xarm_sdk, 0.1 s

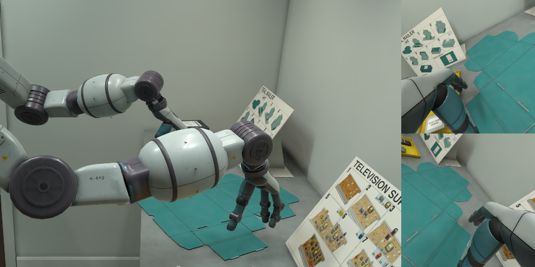R 878 -225 896, -17 -6 -98, 89 41 -18, 119, tips 21 -14 152, 30 130 154, 6 130 155. L 744 227 909, -17 -2 -98, -97 -16 18, 119, tips 21 14 152, 30 -130 154, 6 -130 154. Base. Camera 461 -1100 1439, 27 91 -31, 96 -26 8
right.set_servo_cartesian([878.0, -224.5, 896.1, -169.4, -0.8, 114.5])
right.set_gripper_position(850)
right.move_thumb(21.3, -13.6, 151.9)
right.move_index(29.9, 129.6, 153.6)
right.move_middle(5.8, 130.3, 154.5)
left.set_servo_cartesian([744.1, 226.5, 909.4, 169.8, 0.3, -81.0])
left.set_gripper_position(850)
left.move_thumb(21.5, 13.5, 151.9)
left.move_index(29.9, -129.6, 153.6)
left.move_middle(5.8, -130.1, 154.5)
base.move(0.0, 0.0, 0.0)

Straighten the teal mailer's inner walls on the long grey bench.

right.set_servo_cartesian([879.1, -221.9, 885.1, -169.4, -0.8, 114.5])
right.move_thumb(21.2, -13.5, 151.9)
right.move_index(30.0, 129.5, 153.6)
right.move_middle(5.7, 130.2, 154.5)
left.set_servo_cartesian([745.0, 226.9, 896.4, 169.9, 0.3, -81.0])
base.move(0.1, 0.2, 0.0)
